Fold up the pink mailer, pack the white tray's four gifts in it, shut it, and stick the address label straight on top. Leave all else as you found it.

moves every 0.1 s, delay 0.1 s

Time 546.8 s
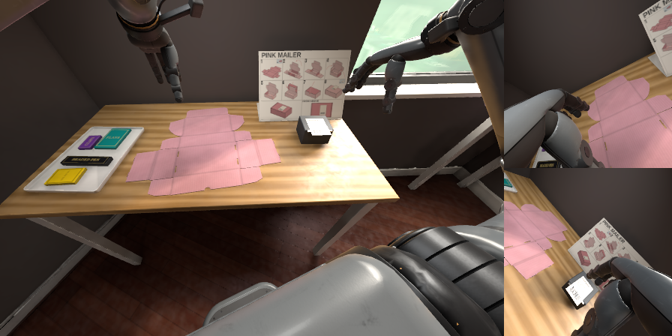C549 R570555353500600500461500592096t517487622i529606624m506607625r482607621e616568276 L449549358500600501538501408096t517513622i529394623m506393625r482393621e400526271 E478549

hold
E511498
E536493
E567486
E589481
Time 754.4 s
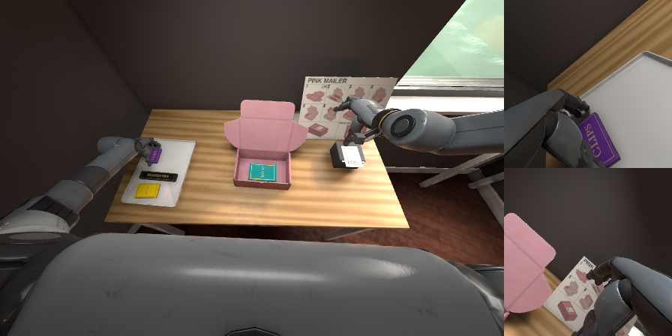C561 R569605343498595531493469595096t517487622i529605624m506607624r482607621e600501253 L372682368500600498497498400096t517513622i529395624m506394625r482394621e387595265 E503561

hold
hold
L500503500
hold
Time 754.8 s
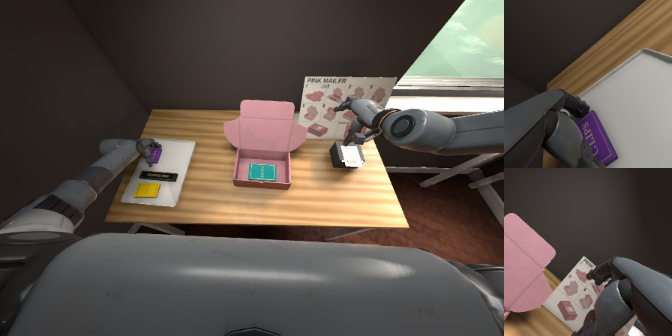C561 R569605343498595531493469595096t517487622i529605624m506607624r482607621e599501254 L372683368500600499497499400096t517513622i529395624m506394624r482394621e388596267 E503561

Lm500499500
hold
Lt500498501i500503501m500501500r500501500
Lt499493501i499510501m500507500r501506500
Lt499488502i499513501m500513501r501511500
L500502499t500488501i499506500m500514501r501511500
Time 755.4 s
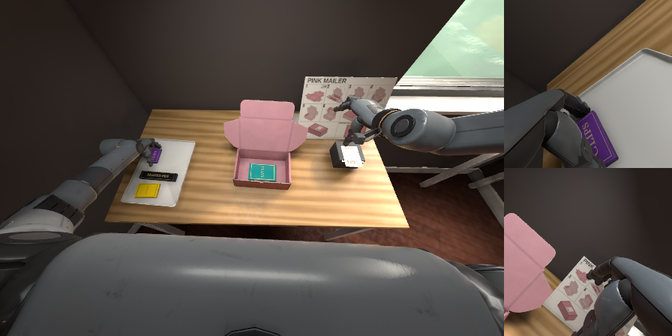C561 R569605343498595531493469595096t517487622i529605624m506607624r482607621e599501253 L372684368500600499497499400093t517509623i528402625m506396624r482398621e388596266 E503561

Lt500493501m500506501r500504500
Lt500505500i500499500m500505500r500504500
Lt500502500i500504500m500502500r500504500
Lt500492501i499509501m500505500
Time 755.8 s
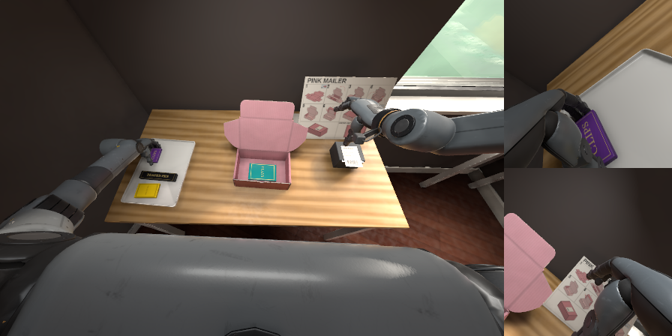C561 R569605343498595531493469595096t517487622i529605624m506607624r482607621e599501254 L372683368500600499497499400086t516505624i528404625m506403624r483407621e388596266 E503561

Lt501480503i499514501m500508500r500501500
Lt501479503i499513501m500509501r500502500
Lt501480502i499514500r500504500
Lm500508500
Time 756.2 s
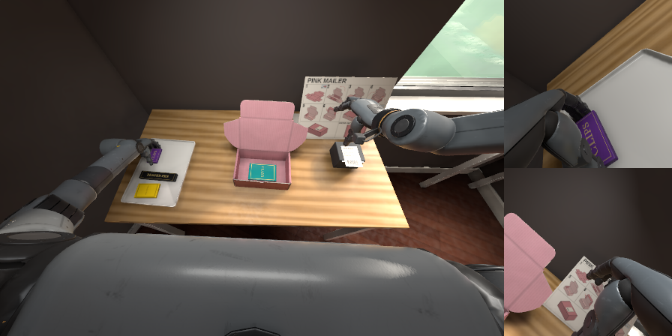C561 R569605343498595531493469595096t517487622i529605624m506607624r482607621e599501253 L372683368500600499497499400081t516503625i528406625m506405624r483409621e388596266 E503561

Lr500502500
Li499514501
hold
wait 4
L500499498
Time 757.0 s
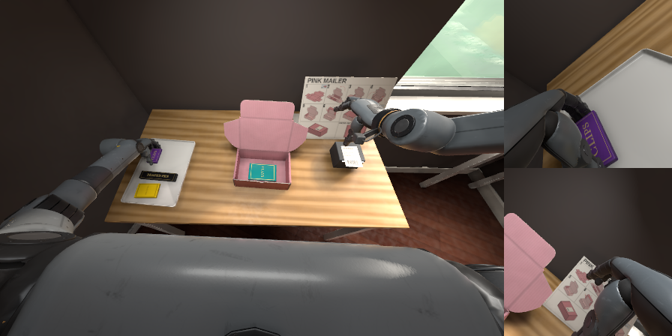C561 R569605343498595531493469595096t517487622i529605624m506607624r482607621e599501253 L372683368500600499497499400080t516503624i528407625m506406624r484412621e388596266 E503561

L500495498
L500487500t503480502
L500479500
L510473494500508500500
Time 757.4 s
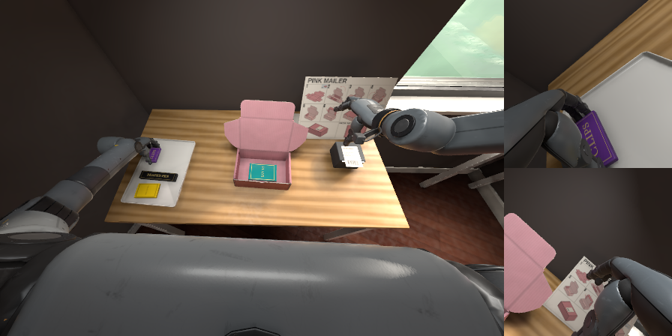C561 R569605343498595531493469595096t517487622i529605624m506607624r482607621e600501253 L372681368500600498497498400080t516503624i528407625m506406624r484412621e387595265 E503561

L525470486500518500500
L539471480500523500500e479475480
L547474477500524499500
L553477476499524499500
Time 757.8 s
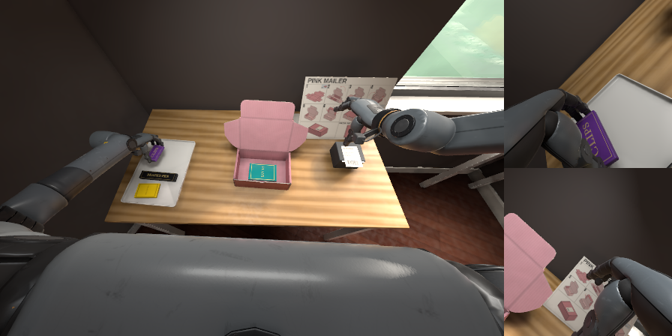C561 R569605343498595531493469595096t517487622i529605624m506607624r482607621e600501253 L381669363499600499477499403080t517503625i528407625m506406624r484412621e380587257 E503561

L557480477499523499500
L559483479499521499500
L560485479499520499500t501480502
L561487480499520499500
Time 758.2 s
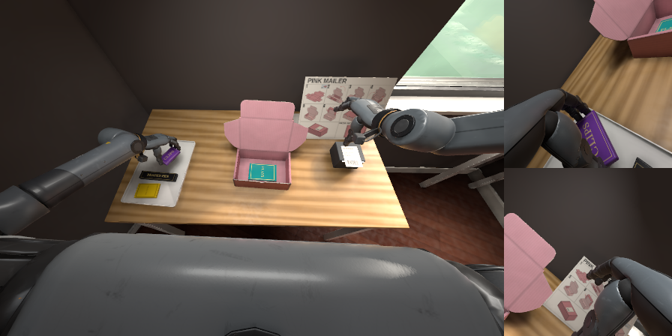C561 R569605343498595531493469595096t517487622i529605624m506607624r482607621e599501253 L408660352498600499443498418080t517503625i528407625m506406624r484412621e375580252 E503561

L561489482500519499500
L562491484500518499500
L562493485500518499500
L562494487500517499500
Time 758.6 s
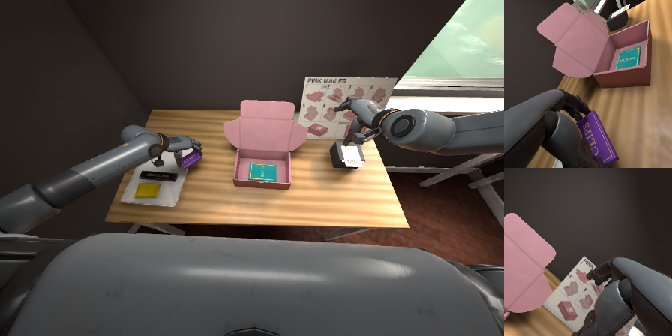C561 R569605343498595531493469595096t517487622i529605624m506607624r482607621e599501253 L434656344498600499423498437080t517503625i528407625m506406624r484412621e376581254 E503561

L563495488499517499500
L563497490499517500500
L564498492500518500500
L563500495500518499500
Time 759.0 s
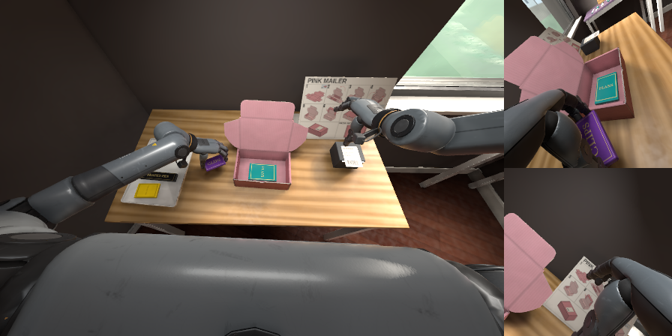C561 R569605343498595531493469595096t517487622i529605624m506607624r482607621e599501253 L461654339498600499409498459080t517503625i528407625m506406624r484412621e382589262 E503561

L564501498500518499500
L564504501500518499500t500481502
L563506504500518499500
L562508508500518499500
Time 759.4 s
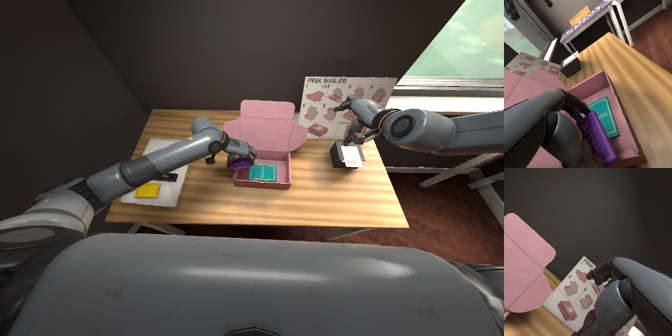C561 R569605343498595531493469595096t517487622i529605624m506607624r482607621e599501253 L488656339498600499401498485080t516503624i528407625m506406624r484412621e396597277 E503561

L561509512501519499500
L543507509501514500500
L517502504
L501500500
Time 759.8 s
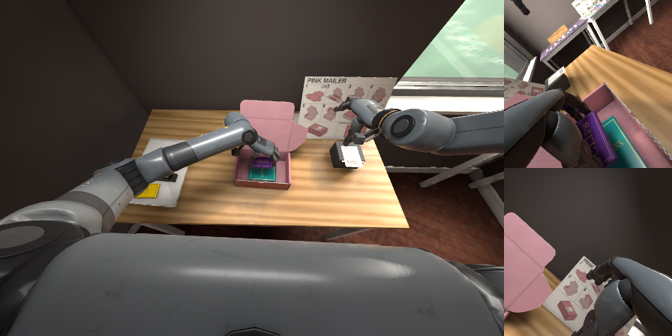C561 R569605343498595531493469595096t517487622i529605624m506607624r482607621e599501253 L509659342497600500400497508080t516503624i528407625m506406624r484412621e416599292 E503561

hold
hold
hold
L501500501t502481502r499500500
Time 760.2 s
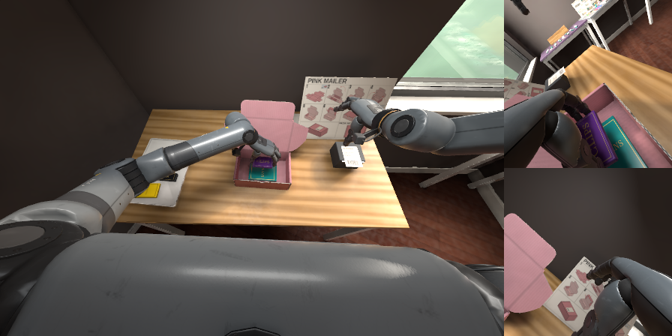C561 R569605343498595531493469595096t517487622i529605624m506607624r482607621e600501254 L510659343498600500400498508080t516503624i528407625m506406624r484412621e418600293 E503561

L501500502
hold
L499499500
hold
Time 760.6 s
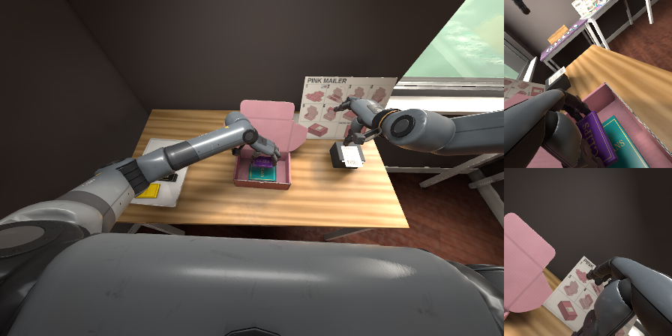C561 R569605343498595531493469595096t517487622i529605624m506607624r482607621e599501253 L509659343498600500400498507080t516503624i528407625m506406624r484412621e418599292 E503561

hold
hold
hold
hold
hold
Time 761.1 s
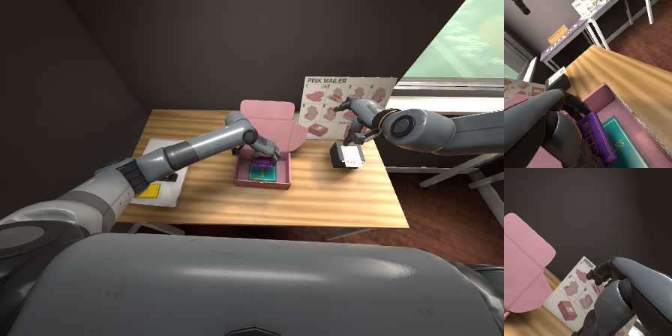C561 R569605343498595531493469595096t517487622i529605624m506607624r482607621e599501253 L509659343498600500400498507080t516503624i528407625m506406624r484412621e418599292 E503561

Lt503481502r499500500
hold
L500510500
L500529501
L499541500500501500500
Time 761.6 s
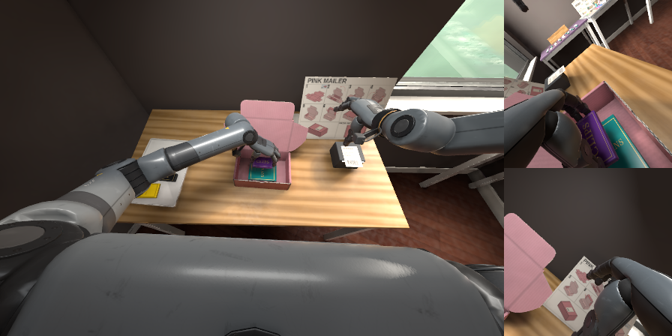C561 R569605343498595531493469595096t517487622i529605624m506607624r482607621e599501253 L509662343498600500400498507080t517503624i528407625m506406624r484412621e418600292 E503561

L499540500
L500534499
L500527499
L500518500
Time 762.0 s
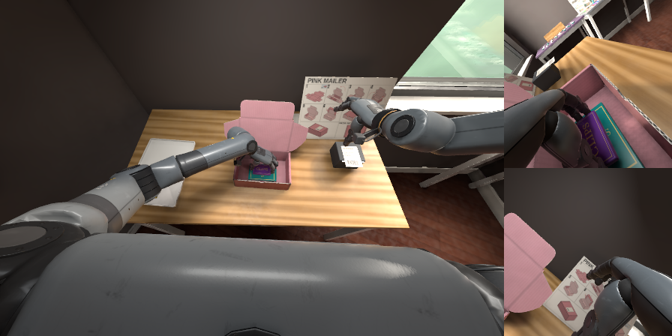C561 R569605343498595531493469595096t517487622i529605624m506607624r482607621e599501253 L509679343498600500400498508080t517503624i528407625m506406624r484412621e424604290 E503561

hold
hold
hold
Lt500481502i500513500m500506500r499500500
hold
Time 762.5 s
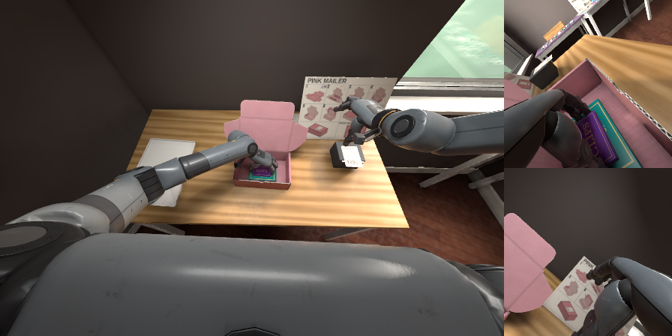C561 R569605343498595531493469595096t517487622i529605624m506607624r482607621e599501254 L509681343498600500400498508080t517504624i528407625m506407624r484412621e425605290 E503561

hold
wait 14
Li500513501m500506501r499500500
Li500513501r499500500
Lt502481503i500513501r499500500
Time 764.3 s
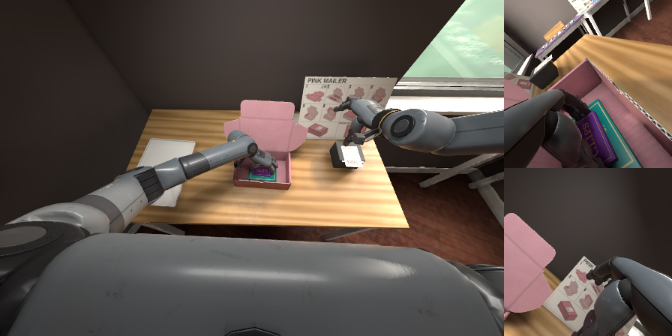C561 R569605343498595531493469595096t517487622i529605624m506607624r482607621e599501253 L509681343498600500400498508080t516503624i528407625m506406624r484412621e425605290 E503561

L500500500500500500500t502481502i500513500r499500500
Li500513500r499500500
Li500513501r499500500
Li500513501r499500500
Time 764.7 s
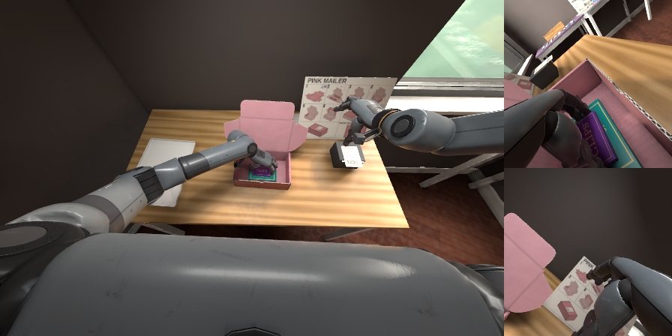C561 R569605343498595531493469595096t517487622i529605624m506607624r482607621e599501253 L509681343499600500400499508080t516504624i528408625m506406625r484412621e425605290 E503561

L500500500i500513501m500506500r499500500
Li500513500r499500500
Li500513500r499500500
Li500513500r499500500
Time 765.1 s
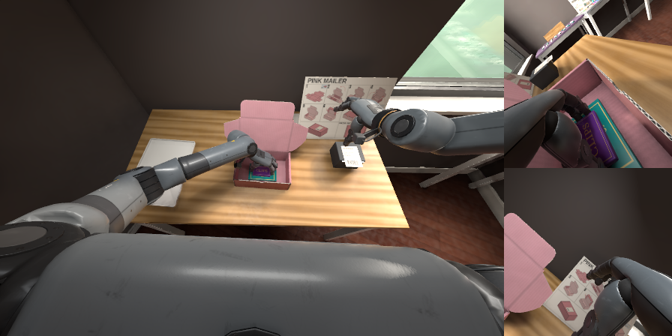C561 R569605343498595531493469595096t517487622i529605624m506607624r482607621e599501253 L509681343499600500400499508080t516504624i528407625m506406625r484412621e425605290 E503561

Lt502482502i500512501r499500500
Lt501492502i500506501m500503500r499500500
Lt500501500i500500501m500499500
Li500499500r500499500
Lt500501500i500498500m500498500r500498500
